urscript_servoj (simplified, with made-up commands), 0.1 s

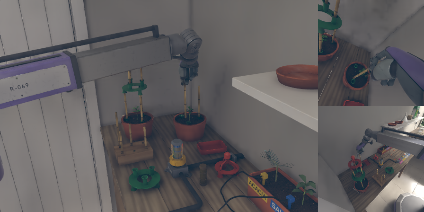R joints 18 94 286 32 -75 -61, 852 -155 256, 0 1 -100, 76 64 0, 0, tips 25 70 89, 21 93 122, 7 33 99, -8 26 81, -18 28 71. Torso joints 686. Base. Camera -65 -865 639, 68 63 -37, 67 -74 -5
servoj([0.3187, 1.6380, 0.286, 0.5654, -1.3113, -1.0729])
rq_move(255)
set_thumb([0.025, 0.070, 0.089])
set_index([0.021, 0.093, 0.122])
set_middle([0.007, 0.033, 0.099])
set_ring([-0.008, 0.026, 0.081])
set_little([-0.018, 0.028, 0.071])
set_torso([0.686])
set_base([0.000, 0.000, 0.0000])

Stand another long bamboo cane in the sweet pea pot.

servoj([0.3271, 1.6376, 0.296, 0.5680, -1.3097, -1.0826])
set_thumb([0.025, 0.071, 0.088])
set_middle([0.007, 0.032, 0.098])
set_ring([-0.008, 0.026, 0.080])
set_little([-0.017, 0.028, 0.072])
set_base([0.000, 0.000, 0.0004])
